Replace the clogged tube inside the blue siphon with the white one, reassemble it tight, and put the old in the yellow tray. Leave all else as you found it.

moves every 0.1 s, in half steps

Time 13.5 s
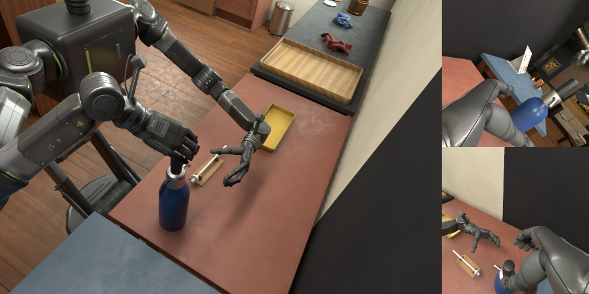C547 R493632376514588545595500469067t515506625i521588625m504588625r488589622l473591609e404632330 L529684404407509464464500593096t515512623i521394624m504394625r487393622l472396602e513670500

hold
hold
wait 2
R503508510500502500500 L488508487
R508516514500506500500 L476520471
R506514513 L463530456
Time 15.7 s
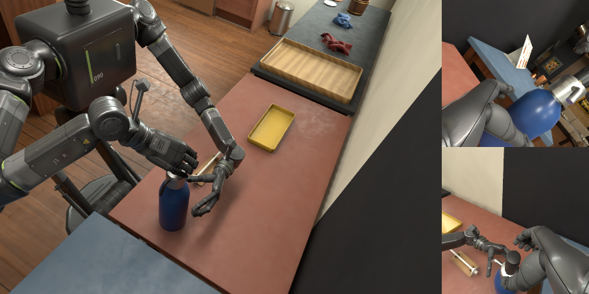C547 R495647377516589544595499467067t515506625i521588625m504588625r488589622l473591609e400638331 L506697382407509463463500593096t515512623i521394624m504394625r487393622l472396602e503678487

R501570504500498500500 L450498483
R499564502500498500500 L454496484
R499556502t500501500i500497500m500497500r500497500l500496501 L459498486
R499550502t500503500i500495500m500495500r500495500l500494501 L471498491
R499544504i500495500m500495500r500495500l500494500 L484498496t500498501i500502501m500503500r500503500l500502501
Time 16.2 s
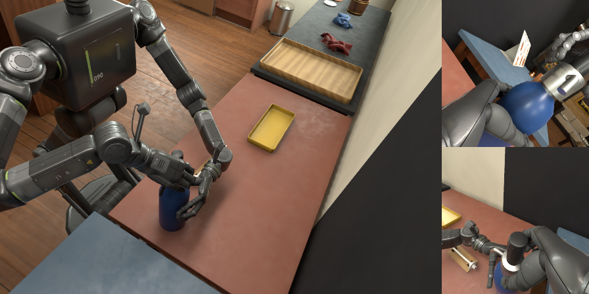C547 R495665377515588545595500469062t515507625i521585625m504585625r488585622l473585610e395644332 L495697377407508463463500593096t515512623i521394624m504394625r487393622l472396602e500682487

R499526504t500503500i500495500m500495500r500495500l500496500 L494498500t500492501i500508501m500508500r500508500l500506503
Rt500503500i500495500m500495500r500495500l500496500 Lt500489501i500511501m500512500r500512500l500508504
Rt500503500i500495500m500495500r500495500l500496500 Lt500493501i500497499m500512500r500512500
Rt500504500i500495500m500495500r500495500l500496500 Lt500500501i500495499m500502500r500506500l500505502
Rt500504500i500499500m500500499r500495500l500496500 Lt500482502i500510501m500503500r500502500
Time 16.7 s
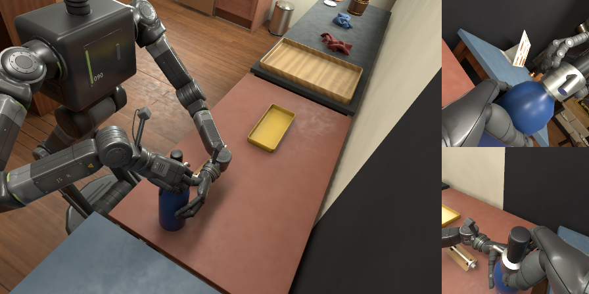C547 R495667377515588544595500468051t515512625i521578625m504578626r488578622l473579609e394645333 L495697377407508463463500593094t515508624i521397625m504403625r487404621l472405607e499682487

R499498502t500504500i500501500m500501500r500495500l500496500 Lt501462500i499523502m500507500r500504501
Rt500505500r500495500l500496500 Lt502449496i499526502m500511500r500506501
Rt500505500r500495500l500496500 Lm500513500r500507501l501502501
Rt500506499i500496499m500498499r500501500l500501500 Lt501455496m500514500
Rt501522495i500487498m500493498 Lt501456496i500525502l501503502
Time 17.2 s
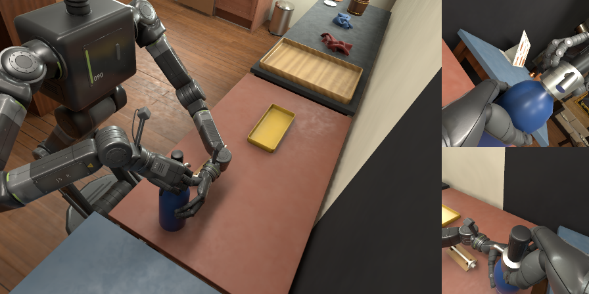C547 R495667377515588544595500468049t515516625i521580625m504580625r488573622l472575609e394645333 L495697377407508463463500593085t516502625i521402625m504402625r487402621l472404607e499682487

Rt503536489i499479496m500488497
R501496502500494500500t504540486i499477495m500487497
R501496502500486500500t504540486i499475495m500485497r500499500l500499500 Lt500455496l500505502
R501496502500476500500i499474495r500498500l500498500
R502496501500466500500
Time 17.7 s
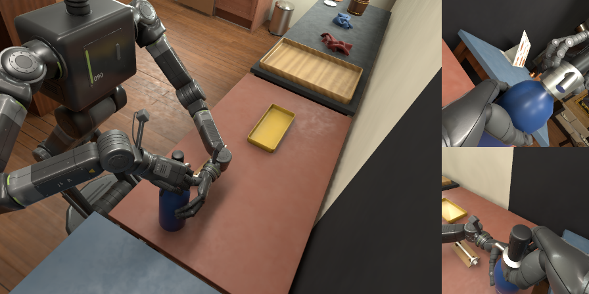C547 R495667377510588546598500480045t518519624i521579625m503579625r488573622l472575609e394645333 L495697377408509463463500593085t517502625i521402625m504403625r487403622l472405607e499682487

R503496503500456500500t501540485
R504496505500444500500
R504496505501430502500
R504496505501416502500t496540485m503487498 Lt498455496r501507501
R504496507501406502500
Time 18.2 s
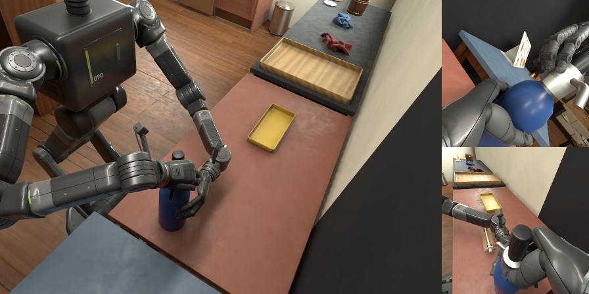C547 R495667377488588545596499527044t519519625i520578625m503578625r488573622l472574609e405647334 L495697377408509462462500592085t517502625i521402625m504403625r487403622l472405607e499682488

R504496507500404500500
R506496509500404500500m501485496r500493498
R505496509498406501500
R503496510498406501500e612466544
R503496510498406501500r501498500e601444543
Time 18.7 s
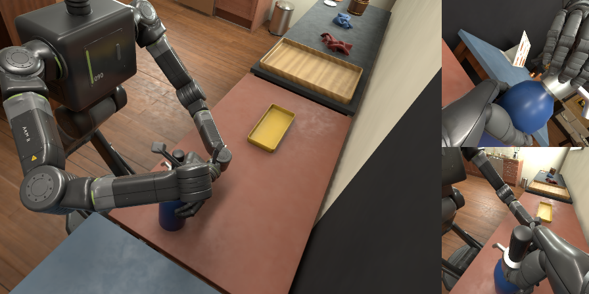C547 R495667377457588518538499592045t516518624i521577626m503579625r487571621l472574609e433645343 L495697377407508463463500593085t516503625i521403626m504403625r488403622l472405607e499682488

R501496510500412500500e587428538
R501496510498420501500e575428540
R501496510498428501500e562420539
R499496511498428501500e557404542
R498496509499428498500e552392548 Lt498453496i499522501m500512500r500505500l501503501
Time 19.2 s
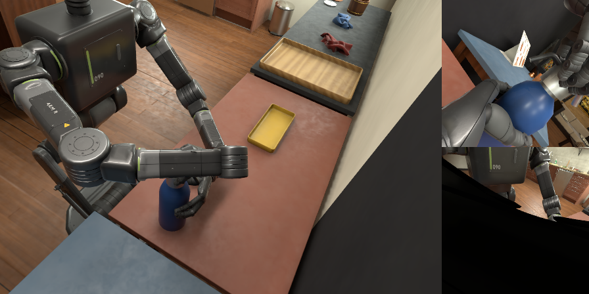C547 R495667378455588487471499596045t516518624i521577626m503578625r488571621l472574609e450626352 L495697378407508463463500593085t516503624i521404626m504404626r488403622l472406607e499682488

R496496507499426498500e549400559
R496496507498420501500e543410567
R494496508498412501500e537424567
R494496508498406501500e525444553
R491496506498406501500e513462534
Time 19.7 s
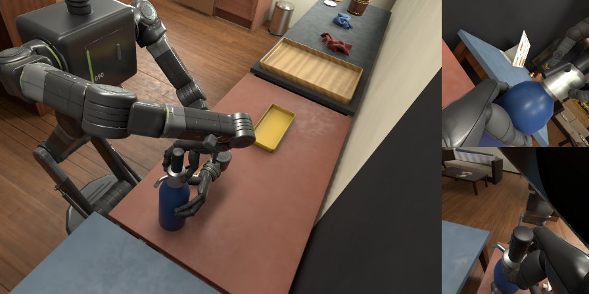C547 R495667378476589461415500552045t516518624i521577626m503579625r488571622l472574609e460605366 L495697378407508463463500593085t515503624i521404626m504403626r488403622l472405607e499682488

R491496505498406501500e504464522
R490496503498410501500t499541485m502486497r500498500e495464512
R492496502498424501500e493470506
R492496502500442500500 L500498500
R494496502500468500500
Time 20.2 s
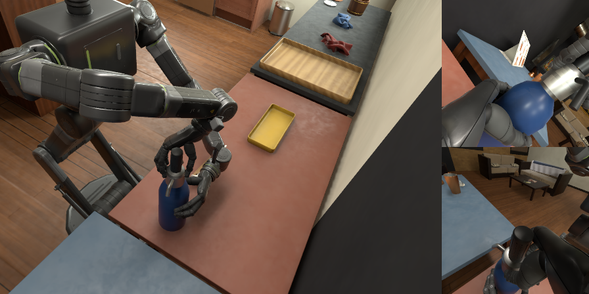C547 R495667378504589454400499490045t514518624i521577626m504579625r487572622l472574609e459597368 L495697378407508463463500593085t515503624i521404626m504403626r488403622l472405607e499682488

hold
hold
R499496502498502499500t500536489i499478495m501487497r500498499
Rt500517497i499490499m500494499r500499500 Lt500453496r500506501l500503501
Rt500499500i500501500m500500501r500501500
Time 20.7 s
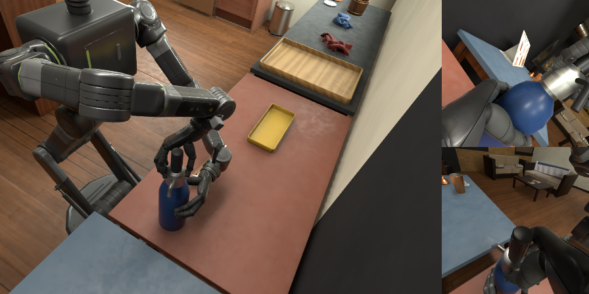C547 R495667378505589454401499489046t514517625i522578626m504579625r487572622l472574609e459597368 L495697378407508463463500593085t515503624i521404626m504403626r488403622l472405607e499682488

Rm500501500l500501500
R496498501t500499500i500502500m500502500r500502500l500502500
R498496501t500499500i500502500m500502500r500503500l500503500
R498484501t500498500i500503500m500504500r500504500l500505500
R498468501t500490499i499509499m500509499r500512500l500510500
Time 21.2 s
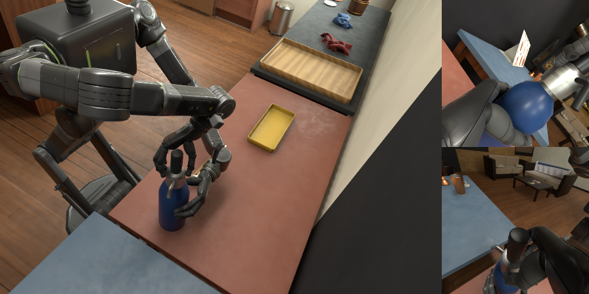C547 R495665378505588453401500489054t515514625i522582626m504584626r487577622l472579610e459596368 L495697377407509463463500593085t515503624i521404626m504403626r487403622l472405607e499682487

R498456501500512500500t500489499i499510499m500510499r500514500l500513499
R500452500502530499500t500492500i499506500m500506500e497476511
R502460499504556499500t500498500i500501500m500501500e500478516
R504470499508576498500t500505500i500496500m500497500r500497500l500495500e503488512
R506484498510592497500t500512500i500491500m500491500r500490500l500493501e500510494
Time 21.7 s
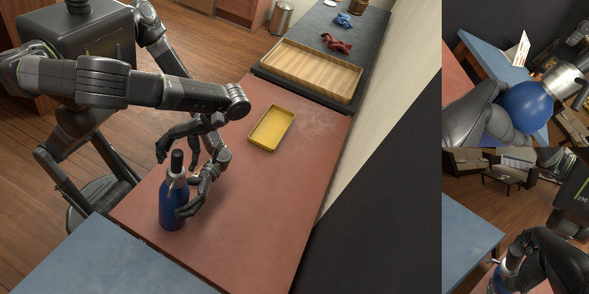C547 R495656378490590457403500523069t515506624i521589625m504590625r487588622l472589609e458592370 L495697377407509463463500593085t515503624i521403626m504403626r487403622l472405607e499682487

R505492496509602495500t500506500i500489500m500488500r500489500l500494500e491532465
R503498495509606494500t500505500i500495500m500490500r500495500l500495500e474548437
R498500494508606492500t500504500i500496500m500495500r500497500l500496500
R496500493506606490500t500503500m500501500
R496498495504608491500t501509499i500494499m500499499e415528409
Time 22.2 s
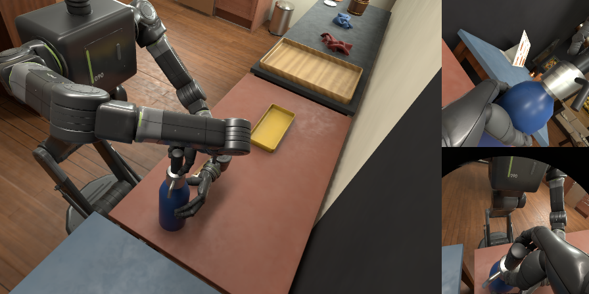C547 R495655378467593485459500591048t515515624i521578625m504578625r487578622l472580609e450599356 L495697377407509463463500593085t515503624i521403626m504403626r487403622l472405607e499682488

R497498497503608489500t501500500i500499500m500499500e399540403
R497498497501608487500t500506500i500497500m500496500e384544407
R495498497497608488500t500497501i500502501m500499501
R493496498495608489500i500501500
R494496500495606489500m500501500
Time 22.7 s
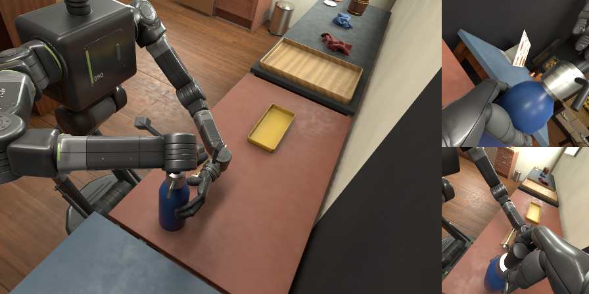C547 R495655377477596515557501582044t515517625i521577625m504577626r487578622l472580609e422605336 L495697377407509463463500593085t515503624i521403626m504403626r487403622l472405607e499682488

R495496504492606488500e385472475
R495496505491596490500
R495496505492584494500
R497498505493576496500e461440515
R497498505493570498500
